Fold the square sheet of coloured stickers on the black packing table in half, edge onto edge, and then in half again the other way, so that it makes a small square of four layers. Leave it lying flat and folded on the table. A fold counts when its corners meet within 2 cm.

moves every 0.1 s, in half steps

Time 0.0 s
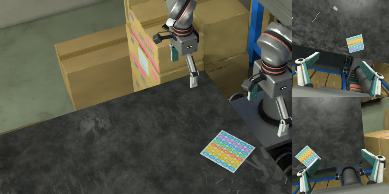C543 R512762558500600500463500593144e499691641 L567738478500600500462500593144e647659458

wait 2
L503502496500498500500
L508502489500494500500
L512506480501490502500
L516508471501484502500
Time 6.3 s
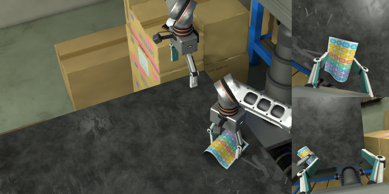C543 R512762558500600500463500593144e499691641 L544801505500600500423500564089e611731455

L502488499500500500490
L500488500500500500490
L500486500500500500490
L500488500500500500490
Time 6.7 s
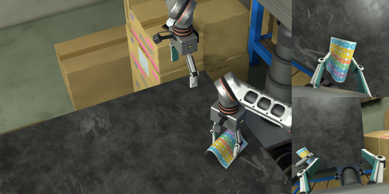C543 R512762558500600500463500593144e499691641 L544799505500600500423500564070e611730454

L500490500500500500490
L500494500500500500490
L500496500500500500490
L500500500500500500490
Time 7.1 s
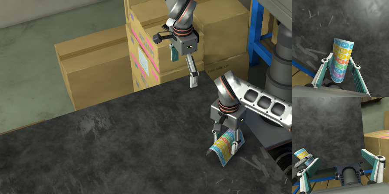C543 R512762558500600500463500593144e499691641 L544798505500600500423500564050e611729454

L500500500500500500490
L500500500500500500490
L500500500500500500490
L500500500500500500490
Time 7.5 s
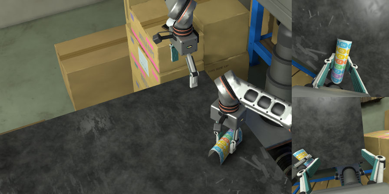C543 R512762558500600500463500593144e499691641 L544798505500600500423500564040e611729454

L500500500500500500490
L500500500500500500490
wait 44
L500500500500500500490
L500500500500500500490
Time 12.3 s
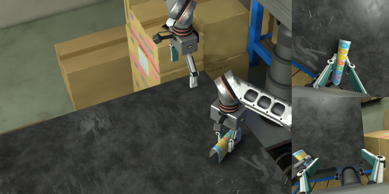C543 R512762558500600500463500593144e499691641 L544798505500600500423500564026e611729454

L500500500500500500490
hold
L500500500500500500497
hold
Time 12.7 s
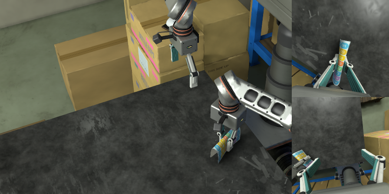C543 R512762558500600500463500593144e499691641 L544798505500600500423500564016e611729454

hold
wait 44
L500502500
L500504500
L500508500
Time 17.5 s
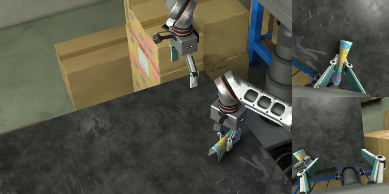C543 R512762558500600500463500593144e499691641 L544798505500600500423500564013e611729454

L500512500500500500497
L500514500
L500514500500500500495
L500510500
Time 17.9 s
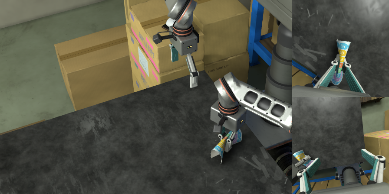C543 R512762558500600500463500593144e499691641 L544800505500600500423500564003e611730454

L500508500500500500495
hold
L500504500
hold
hold
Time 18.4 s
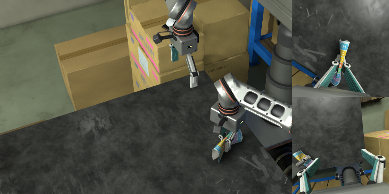C543 R512762558500600500463500593144e499691641 L544800505500600500423500564002e611731455

L490498494502500504500
L477492487507500508500
L455490476513500516500
L436490466519500522500
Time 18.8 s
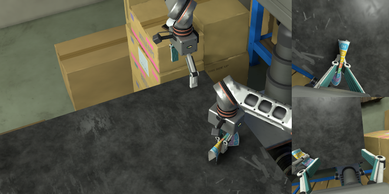C543 R512762558500600500463500593144e499691641 L539799503495600504423493564002e613731454

L420494457525500530500
L410496451529500537500
L414500451531500540500
L426500456530500543500
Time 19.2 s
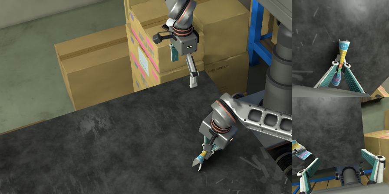C543 R512762558500600500463500593144e499691641 L526799496477595521427469561002e619733453

L444500464531500545500
L461500474533498544515
L476494486533498544500
L485486494533498544526
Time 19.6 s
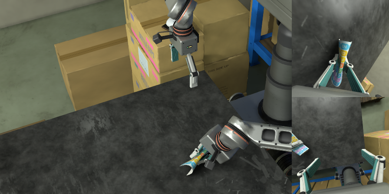C543 R512762558500600500463500593144e499691641 L519799492457582537437443552021e629737453

L493482499532498542500
L496484500532500542515
L497480499532500542500
L501482497531498540514
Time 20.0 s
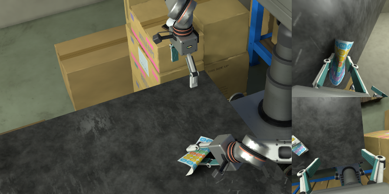C543 R512762558500600500463500593144e499691641 L519795493440562551453421540048e640740453

L501480497531498540500
L501482497530498538524
L498478501527500533500
L496476502522500527536
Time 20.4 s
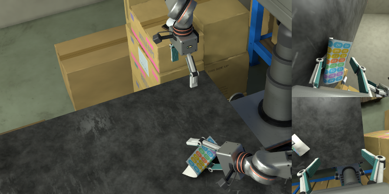C543 R512762558500600500463500593144e499691641 L519792492429539559470408525083e647747457

L490472507514500517500
L486472512507500508533
L484472516
L482476517
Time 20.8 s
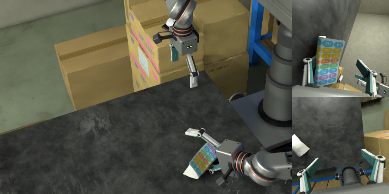C543 R512762558500600500463500593144e499691641 L516787494427533560475405521125e647750459

L483484514494500494500
L484494513489500488500
L487506514481500478500
L485514515477500469500
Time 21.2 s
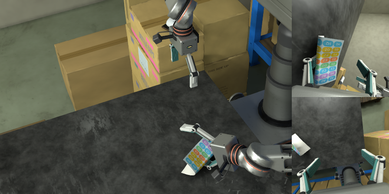C543 R512762558500600500463500593144e499691641 L514787497430542558468409527125e643746457

L484516513471500463500
L483518511467500461500
L484518509467500461500
L488520507466500459500
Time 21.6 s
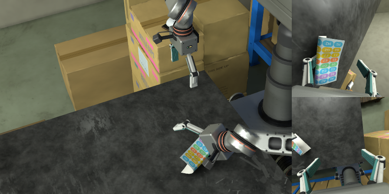C543 R512762558500600500463500593144e499691641 L511790499442565549450424542125e633739453

L494520501466498459500
L503520496467498461500
L515516485474498469500
L528514476480500477500
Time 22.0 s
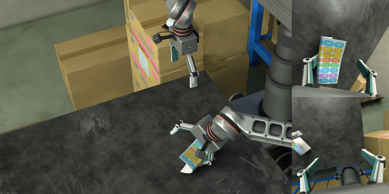C543 R511762558500600500463500593144e499691641 L512793498457583536436444553125e622735453

L538510466486500483500
L548508463491500487500
L550502462492500489500
L550496462493502490500
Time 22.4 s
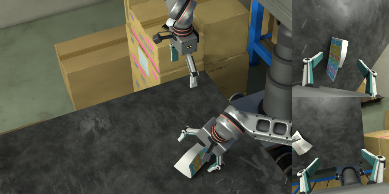C543 R512762558500600500463500593144e499691641 L519794492463588530433452556125e624732452

L538484470489516492500
L527472478487530493500
L517464486485542497500
L514462488485548497500
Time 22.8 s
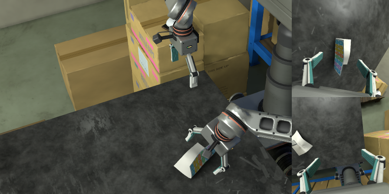C543 R512762558500600500463500593144e499691641 L524789488470591529442458570125e626728450

L517466489483550498500
L517470486483550498500
L520476487483548498500
L519480485483548498492
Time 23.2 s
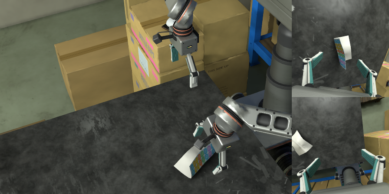C543 R512762558500600500463500593144e499691641 L527784486479594527464466587125e623726450

L517484486483548498500
L517488486485550497485
L516490487485550497500
L516492487483550498492
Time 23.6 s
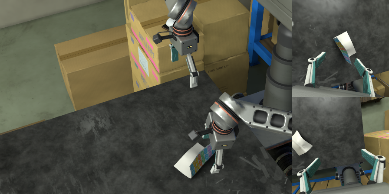C543 R512762558500600500463500593144e499691641 L529782483487596524490475596106e621724450

L515496490483548498500
L513498491483548498492
L510498493483548498500
L509498491482548496493
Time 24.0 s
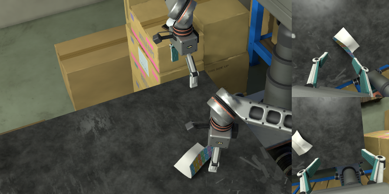C543 R512762558500600500463500593144e499691641 L531782482493598517516484597089e618723451

L508500493482548496500
L506500494483548498500
L504500495483550498500
L503500496483550498500
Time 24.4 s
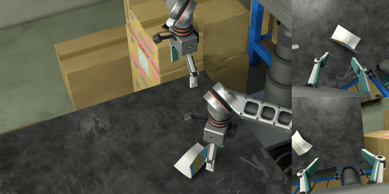C543 R512762558500600500463500593144e499691641 L532782481498600508543493590086e615723451

L503500496483550498500
L501500497485546497500
L502500499488532500500
L500500500493518499500
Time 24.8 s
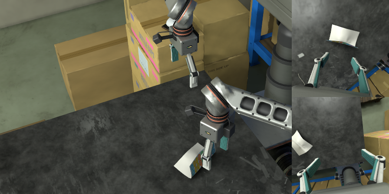C543 R512762558500600500463500593144e499691641 L533782481500600501563500578086e612724452

hold
hold
hold
L476512515500502500500
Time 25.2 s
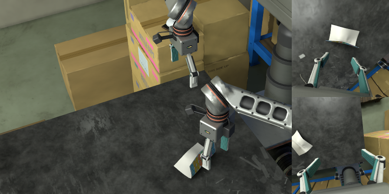C543 R512762558500600500463500593144e499691641 L533782481500600500564500577086e612724452

L455524531500506500500
L449532537
L460532531500504500500
L473530522
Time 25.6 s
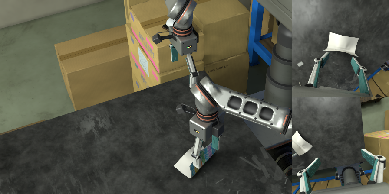C543 R511762558500600500463500593144e499691641 L525787486500600500566500575086e604727456

L480530518
L483530514
L486530512
L490530507
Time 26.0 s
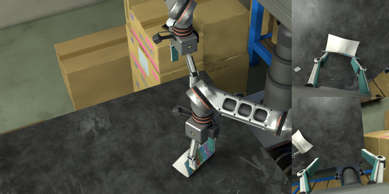C543 R511762558500600500463500593144e499691641 L523792488500600500566500575086e601730458

L493532508
L490534507
L490536507
L492536507
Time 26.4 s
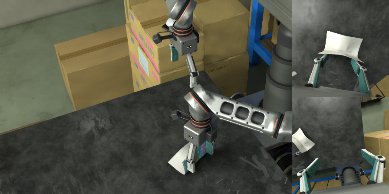C543 R511762558500600500463500593144e499691641 L521797489500600500566500575086e600733460

L494534506
L496528505
L496520502
L500512500
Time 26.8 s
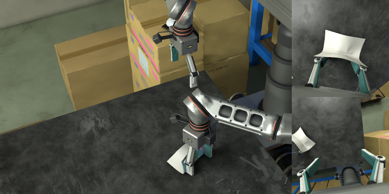C543 R512762558500600500463500593144e499691641 L521801490500600500566500575086e600735461

L500506500
L500496500
L500482500500500500490
L502464499500500500490
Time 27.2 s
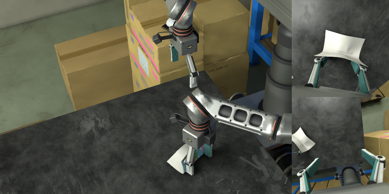C543 R511762558500600500463500593144e499691641 L521800490500600500566500575086e600735461

L504448498500500500490
L505450497500500500490
L504458498500500500465
hold
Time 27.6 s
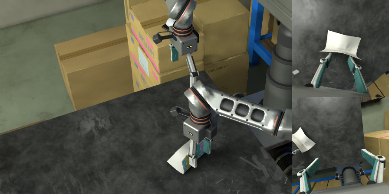C543 R512762558500600500463500593144e499691641 L521792490500600500567500575048e600731459

hold
L500496500
hold
hold
hold
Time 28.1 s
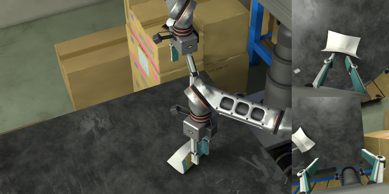C543 R512762558500600500463500593144e499691641 L521791490500600500566500575041e600730459

R497508477491500496464
R492518452482500492460
R486532424473498488460
R483540402465498485460
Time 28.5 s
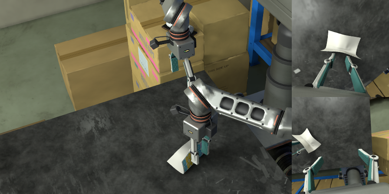C543 R510765550505599490462511592114e499696640 L521791490500600500566500575041e600730459

R482546391458498482460
R484548386455498481460
R482550387455498481460
R484552386454500482460
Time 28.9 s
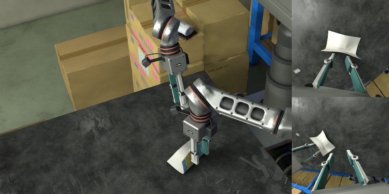C543 R507773532515593468463536586046e500710638 L521791490500600500566500575041e600730459

R486556387454500482460 L503496496500496500500
R487560389454500482464 L503492494500492500522
R491564391454500482500 L503488494500492500500
R494568396454500482500 L504488495500494500540e504500498
